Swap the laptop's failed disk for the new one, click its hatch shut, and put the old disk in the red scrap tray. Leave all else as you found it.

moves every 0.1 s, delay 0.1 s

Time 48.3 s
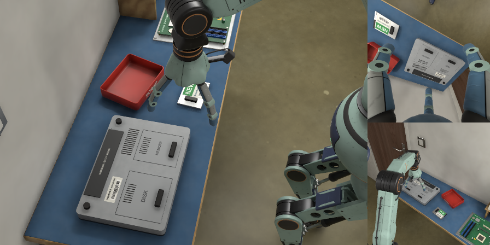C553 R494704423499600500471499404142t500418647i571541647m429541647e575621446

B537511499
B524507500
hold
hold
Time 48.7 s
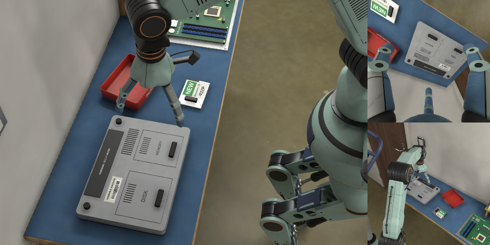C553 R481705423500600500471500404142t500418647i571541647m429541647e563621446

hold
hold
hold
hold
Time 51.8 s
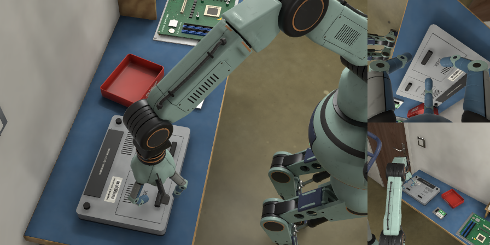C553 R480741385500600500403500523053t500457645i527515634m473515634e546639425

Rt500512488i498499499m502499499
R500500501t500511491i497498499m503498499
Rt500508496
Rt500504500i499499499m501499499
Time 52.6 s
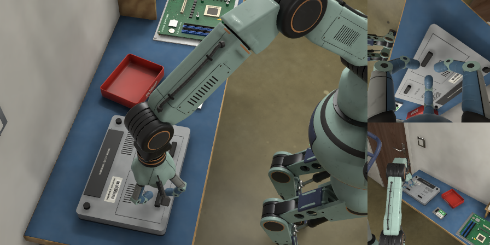C553 R480742386500600500403500523032t500472633i519511631m481511631e546639425

R500515501
R500518502
R500518501
R500515500i501500500m499500500
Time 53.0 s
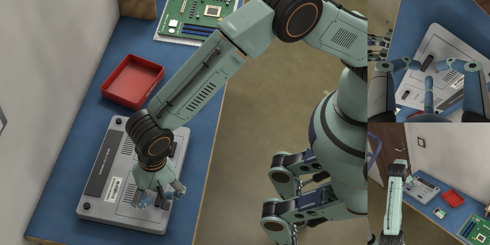C553 R480749386500600500403500523033t500475633i521513633m479513633e544642424

R500511500t500502500i500499500m500499500
R500508501t500504498i496497498m504497498
R500505501t500501500i499500500m500499500
R500503500t500503499i496498498m504498498
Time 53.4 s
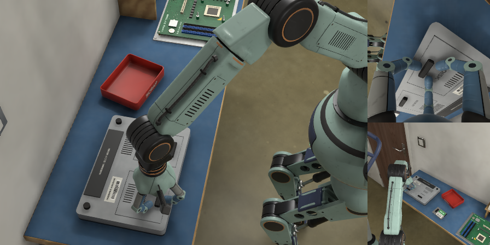C553 R479752386500600500403500523029t500478632i519511631m481511631e543644424

Rt500506498i493496496m507496496
Rt500509496i488493493m512493493
Rt500510495i488493492m513493492
Rt500509496i490494495m510494495
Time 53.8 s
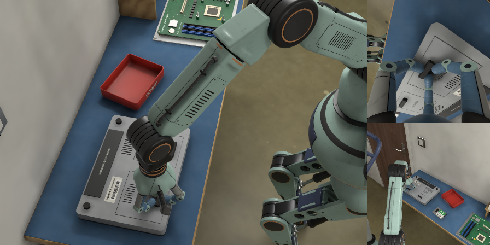C553 R480753386500600500403500523013t500482630i511508627m490508627e542644424

Rt500510496
Rt500511495i495493497m504493497
Rt500512494i495492497m504492497
hold
R500500500
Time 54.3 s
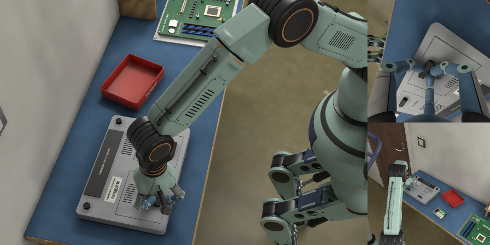C553 R480752386500600500403500523010t500482631i508507628m492507628e543644424

R500497500
R500494500t500512492i496491495m504491495
R500490500
R499486501
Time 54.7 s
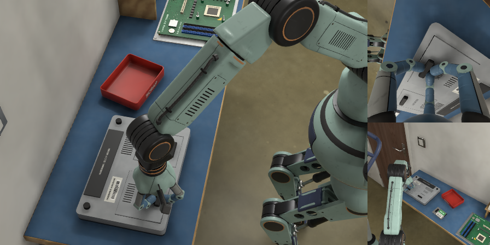C553 R480750386500600500403500523010t500483632i508507629m492508629e543643424

R496483503t500511493i493493493m507493493
R486484508
R472490516
R462497522
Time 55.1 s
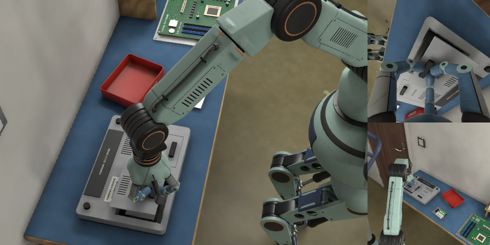C553 R473744390500600500403500523010t500483632i508508629m492508629e542643426

R458500525
R459503524
R462506523
R472510517
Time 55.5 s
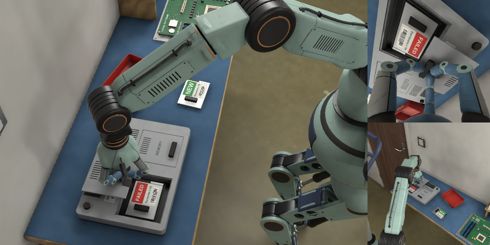C553 R456745401501600500403501523010t500483632i508508629m492508629e533655430

R485515509
R495515503
R499510501
R500504500t500506497i497496497m503496497
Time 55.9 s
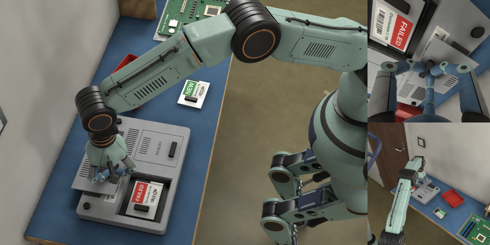C553 R452751403501600500403501523010t500483632i508508629m492508629e530660430

R500501500t500500499i500500501m500500501
Rt500498500i502501500m498501500
Rt500496499i504502500m496502500
Rt500493500i509504501m491504501
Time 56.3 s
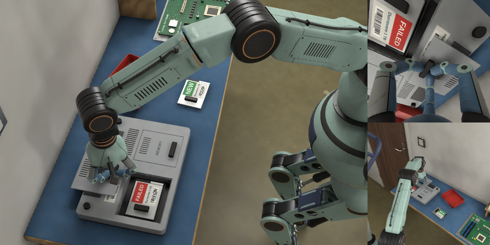C553 R452751403500600500403500523014t500480632i509509629m491509629e530660430

Ri510504503m490504503
Rt500498501i508502503m492502503
Rt500501501
hold
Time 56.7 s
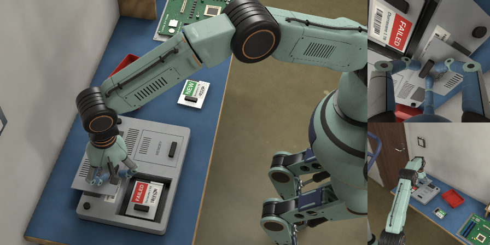C553 R452751403500600500403500523029t500476632i518512632m481512632e530660430

Ri502500501m498500501
hold
hold
R500492500t500499500i503501501m497501501
R501483498500498500500t500498500i504502501
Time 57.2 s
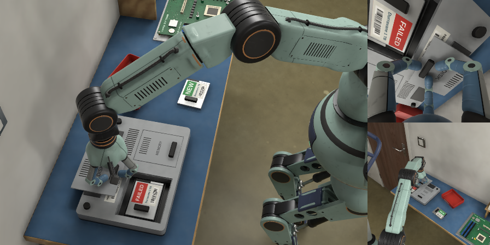C553 R452750403500600500403500523030t500476633i520511632m480512632e530660430

R506479492500485500500i502501500m499501500
R511481485499471500500
R515489481499463500500i499500500
R517496478499458501500
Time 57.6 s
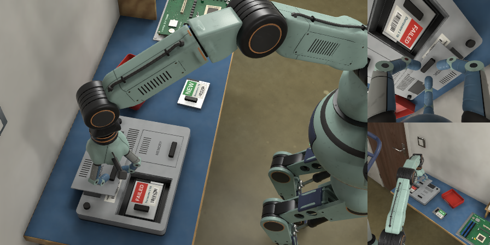C553 R455742399500600499400500493035t500475633i522513633m478513633e534654429

R518500477499456501500
R519500477499455501500t500501500
R518500478499455501500
R518501478499456501500
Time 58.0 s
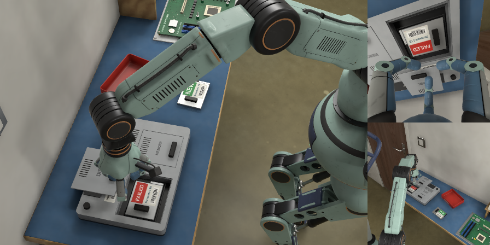C553 R463742389499600498426498433034t500475633i522513633m478513633e538649425

R516505479499459501500
R515509482499464501500
R509514488499478500500
R503516496
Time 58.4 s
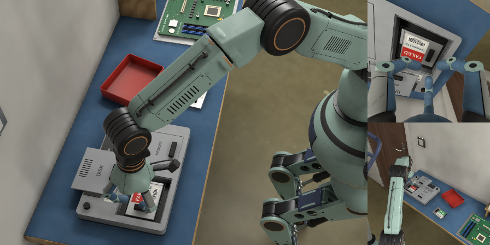C553 R470745380499600496474496403034t500475632i522513633m478513633e540648422

R500512500500499500500
hold
hold
hold
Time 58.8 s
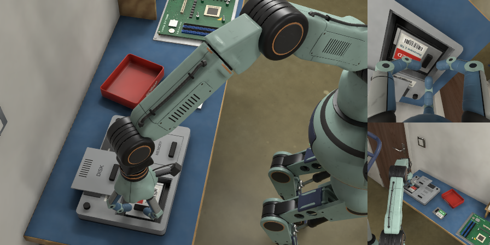C553 R470749380499600496477496403034t500475632i522513633m478513633e539650422

R501508500
R503515500i499499500
R502515500t500503499i496497498m504497498
R501512500t500503500i497498500m503498500
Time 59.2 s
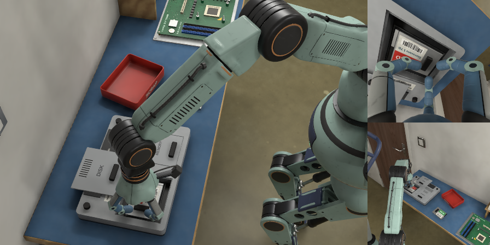C553 R470753380499600496477496403033t500475633i521512633m479513633e538651421

R500508500t500503499i495497498m505497498
R500505501t500501501i500500501m500500501
R500503500t500503499i495498498m505498498
Rt500504499i494497497m506497497
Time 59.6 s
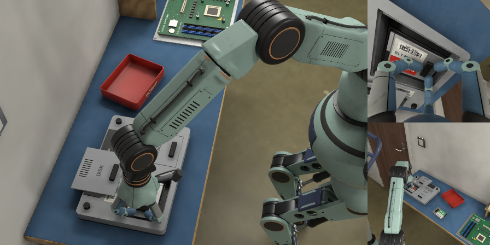C553 R471755380499600496477496403025t500479631i518510632m482510632e538652421

Rt500505498i492496496m507496496
R500502500t500507496i489494493m510494493
Rt500507496i488493492m510494493
Rt500510495i487492491m511492493
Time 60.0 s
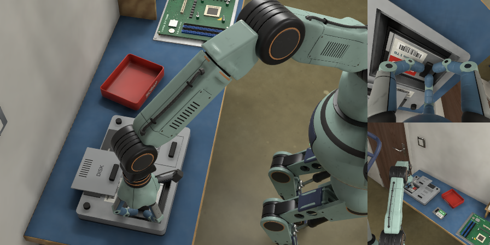C553 R471756380499600495477495403016t500482630i513508630m488509629e538652421

hold
Rt500511495i489491492
Rt500511494i492491494m508491494
Ri493490494
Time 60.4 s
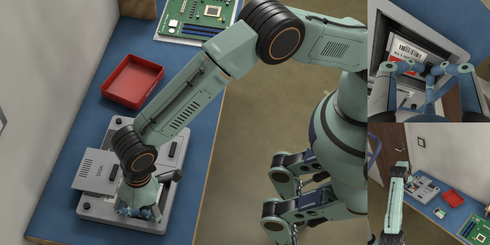C553 R471755380499600496477496403012t500482631i508508629m491508629e538652421

R500499500
R500497500i494490493m506490493
R500494500
R500490501
R500487501i492492492m508492492
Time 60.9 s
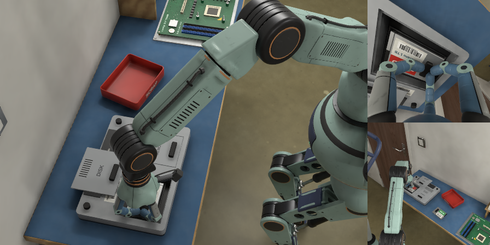C553 R471753380499600496477496403011t500482632i508508629m492508629e538651421

R500486500
R499482499
R500479501
R501480511
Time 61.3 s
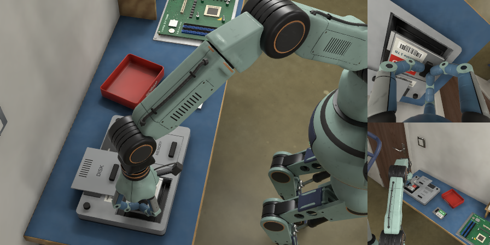C553 R470746380499600496477495403011t500482632i507508629m492508629e540648422

R502484523501500499500
R502492537
R504499547502500499500
R505501551
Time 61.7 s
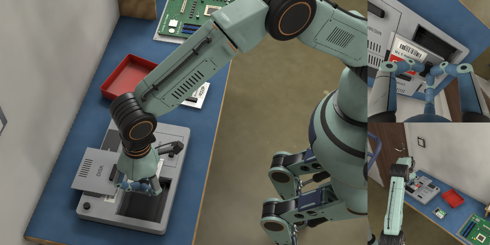C553 R472742395500600497477497403011t500482632i507508629m492508629e543641430

R504502551502500500500
R504505550
R503508544502500499500
R502513529
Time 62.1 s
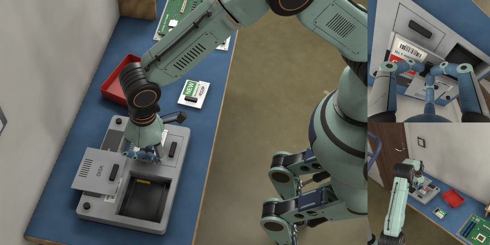C553 R474745418500600499477499403011t500482632i507508629m492508629e545636440

R501517512
R500514503
R500507500t500509495i495494495m505494495
R500503500t500503498i498498498m502498498
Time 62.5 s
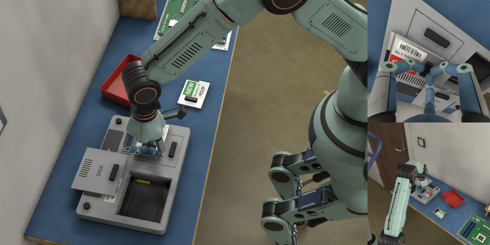C553 R474750420500600500477500403011t500482632i507508629m492508629e543638441

Rt500499500i501500500m499500500
Rt500497500i503502500m497502500
Rt500495500i505502501m495503501
Rt500493500i511504502m489504502
Rt500493501i510503503m491502503
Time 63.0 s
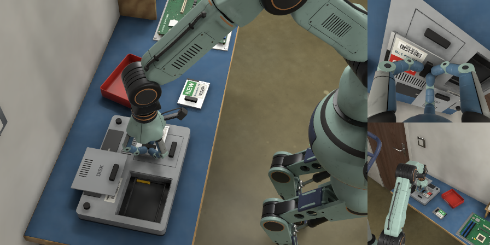C553 R474750420500600500477500403019t500478631i511510630m489510630e543638440

Ri507501502
Rm497500501
R500500500t500495501i502500501m498500501
Rt500498501
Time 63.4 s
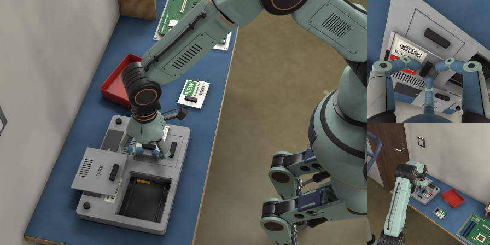C553 R474750420500600500477500403032t500473632i519512632m481511632e543638440

hold
hold
R500495500t500501500
R501489501t500503500i502501500m498501500
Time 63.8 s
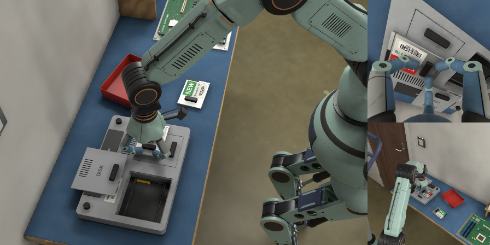C553 R474749420500600500477500403034t500472633i520512632m480511632e543638441

R504485507
R509485516500501500500
R518489530500502500500t500501500
R525495543500503500500
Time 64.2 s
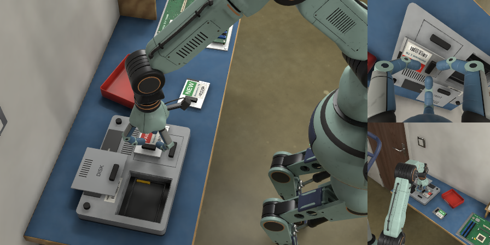C553 R478743427500600500475500403034t500475632i522513632m479512632e548632445

R529498550500503500500
R530499551501503500500
R530500550501503499500
R529501549500503499500
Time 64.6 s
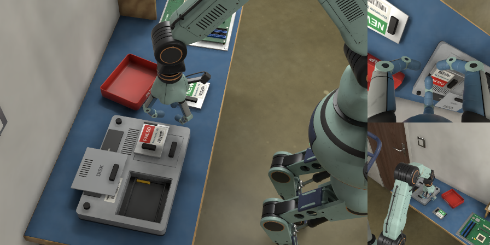C553 R491743448500600500471500404034t500475632i522513632m479512632e558624454

R527507546
R523514539501502500500
R513518523
R504519507
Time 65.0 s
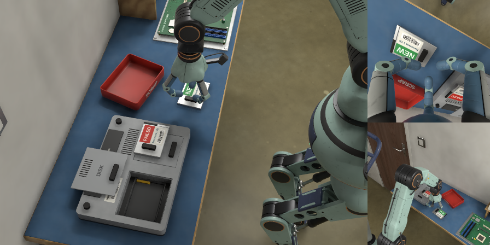C553 R501748465499600500468499405034t500475632i522513632m479512632e561623460

R500513500
hold
R500500500
hold
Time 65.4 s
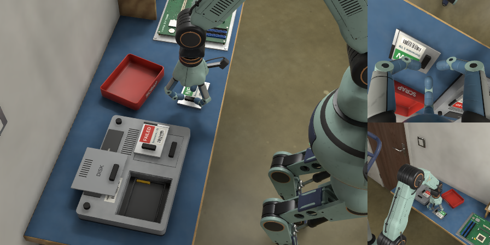C553 R501752465500600500468500405034t500475632i522513632m479512632e559624460

R499501500
R500508502
R501514503500499500500
R501514502
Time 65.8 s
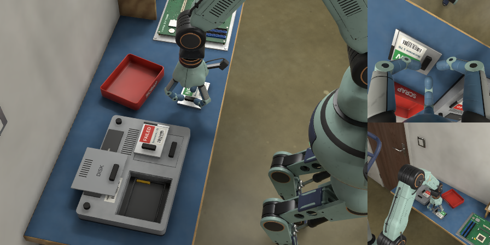C553 R501755465500600500469500405034t500475632i522513632m479512632e557625460

R501511501
R500508501t500503499i496498498m504498498
R500505500t500502500i498499500m502499500
Rt500504499i495497498m504497498
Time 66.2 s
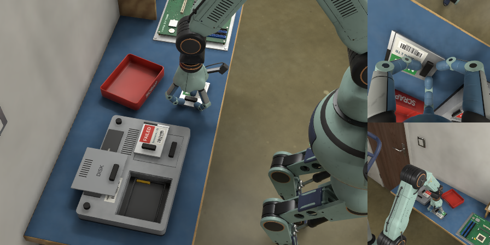C553 R501758466500600500469500405030t500476632i520512631m481511631e555627461

Rt500507497i491495495m509495495
Rt500510495i487492492m513493492
Rt500509496m511494494
Rt500508497i493495497m507494497
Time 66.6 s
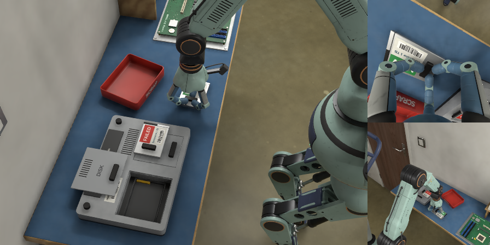C553 R501759466500600500469500405014t500482630i511508627m490508627e555627461

Rt500509497i495494498m504494498
R500501500t500510496i495493498m504493498
Rt500511495i495493497m505492497
Ri495492496
R500501500
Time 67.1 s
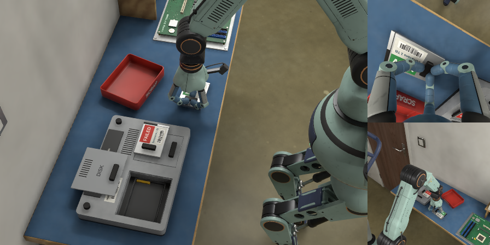C553 R501758466500600500469500405012t500482631i509508629m491508629e555627461

R500497500
R500491500i496492495m504491495
R500481500
R499472498
